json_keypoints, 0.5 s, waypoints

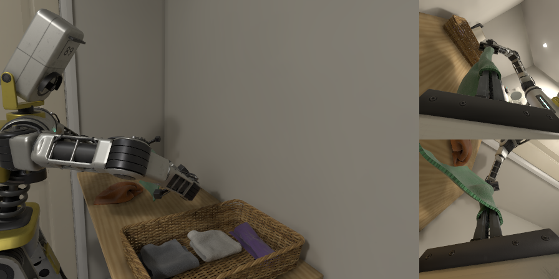R 476 -60 200, -3 100 0, -63 -2 77, 4. L 470 173 200, 3 -100 0, -64 -2 77, 4. Base. Camera 181 -1028 532, 43 88 -21, 90 -43 4
{"right": {"points": [480.0, -179.7, 200.4, 484.0, -59.5, 190.7, 468.5, -60.0, 209.5]}, "left": {"points": [466.7, 292.6, 200.0, 462.4, 172.4, 209.4, 477.7, 172.8, 190.9]}, "base": [0.0, 0.0, 0.000]}

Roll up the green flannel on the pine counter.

{"right": {"points": [482.0, -179.3, 196.9, 481.6, -59.3, 186.9, 475.1, -59.4, 205.8]}, "left": {"points": [468.6, 293.6, 196.1, 468.3, 173.5, 206.0, 475.5, 173.8, 185.0]}}
